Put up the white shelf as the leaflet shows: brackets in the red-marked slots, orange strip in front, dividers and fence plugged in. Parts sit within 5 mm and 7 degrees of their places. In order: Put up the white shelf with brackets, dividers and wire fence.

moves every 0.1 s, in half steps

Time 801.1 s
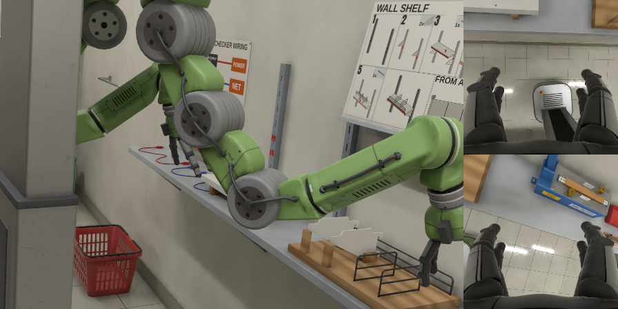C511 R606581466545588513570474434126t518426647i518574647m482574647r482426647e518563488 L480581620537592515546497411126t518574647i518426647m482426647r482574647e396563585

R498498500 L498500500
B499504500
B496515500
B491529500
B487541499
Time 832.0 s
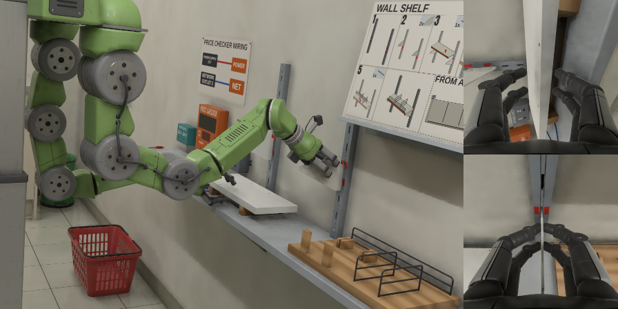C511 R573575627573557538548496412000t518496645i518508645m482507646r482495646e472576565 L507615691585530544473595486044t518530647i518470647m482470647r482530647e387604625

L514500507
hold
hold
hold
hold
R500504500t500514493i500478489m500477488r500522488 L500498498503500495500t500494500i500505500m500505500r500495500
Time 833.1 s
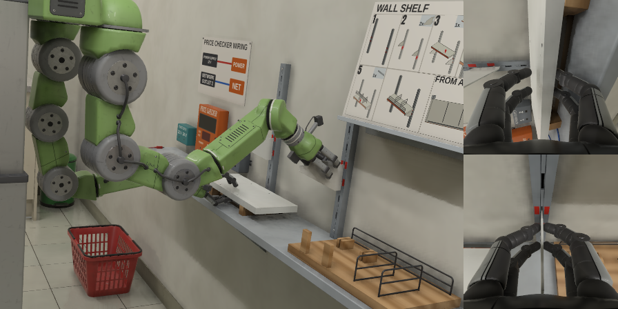C511 R574576627573557538548496412002t518493645i518511645m482510646r482492646e472576564 L509615692586524545478597489032t518526647i518478647m482478647r482526647e388604625

R493492497t500490500i500509500m500508500r500490500 L498496498i500505500m500505500
R491482496t500484501i500516501m500514500r500484500 Li500505500m500505500
R488472492t500481501i500519501m500517500r500481500 Li500506500m500506500
R486464491t500483501i500517501m500516500r500483501 Li500506500m500506500
R482452489i500509500 Li500506500m500506500
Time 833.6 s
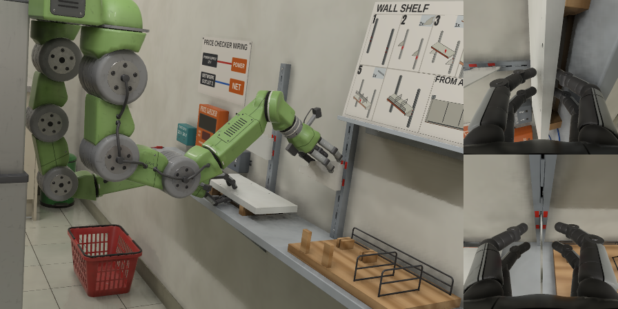C511 R571569626573557538548496412046t518470647i518532646m482529646r482471647e472575564 L509615692586524545478597489024t518526647i518486647m482486647r482527647e388604625

R478442490i500503500 Li500506500m500506500
R475440487 Li500506500m500506500
R470444483i500499500 Li500506500m500506500
R459456478 Lt500498499i500503499m500503499r500498499
R450470473 Lt500486496i500516492m500516492r500481494
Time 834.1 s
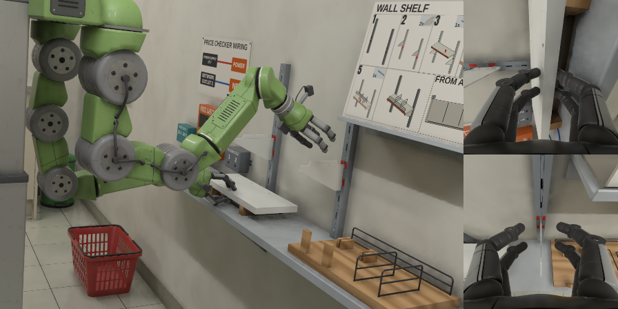C511 R562555621573557538548497412050t518467647i518533646m482532646r482468647e471571564 L509615692586524545479597489018t518526647i518492647m482493647r482527647e388604625

R450480473 Lt500474489i500530480m500530480r500464484
R455486476 Lt500466484i500539470m500539470r500455475
R464490481 Li500538471m500538471
R473492485 Lt500468485i500537472m500537472r500457476
hold
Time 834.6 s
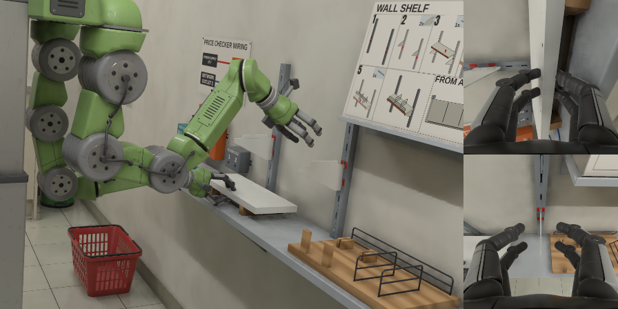C511 R553552616573557538548497412050t518467647i518533646m482532646r482468647e465572560 L509615692586524545479597489014t518524646i518494645m482494645r482524646e388604625

R495498497
hold
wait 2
L498496498
L495494497
hold
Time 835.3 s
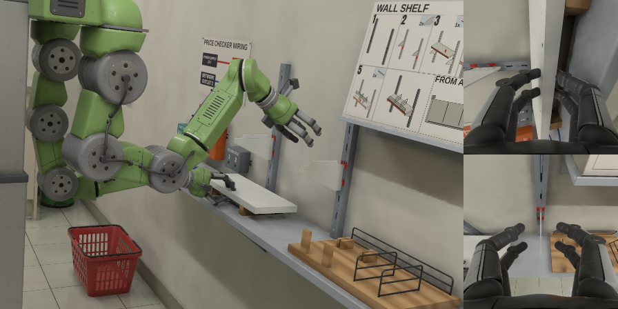C511 R553552616573557538548497412050t518467647i518533646m482532646r482468647e465572560 L509615691586524545479597489014t518524646i518494645m482494645r482524646e387604625

hold
hold
R491496496500488488500e494522491 L483486495504504491500e502498502
R485492495501476475500 L468474492509508482500e468502482
R480488492504468467500 L457466490509508476500
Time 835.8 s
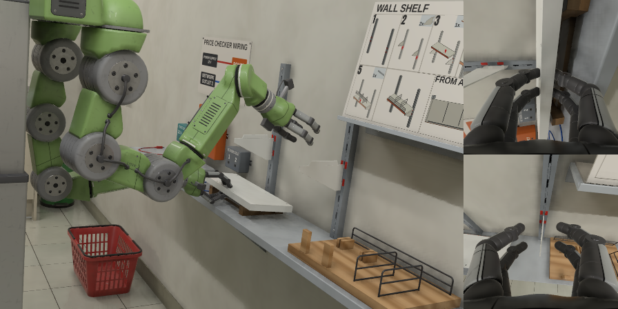C511 R551551616574548547557491419050t518467647i518533646m482532646r482467647e463576558 L504612690589515542486599493013t518522645i518493646m482493646r482522645e384604623

R480488490503464465500 L458464492511508475500t500470486i500538471m500538471r500459478
R482488491503464465500 L458462496512508477500t500472487i500540469m500540469r500461481
R486490493504468467500 L457462498510508478500i500542466m500542467r500463482
R486492493502468467500 L450454496506512480500t500475489i500544464r500464483
R482492493501464465500 L438446494505518485500
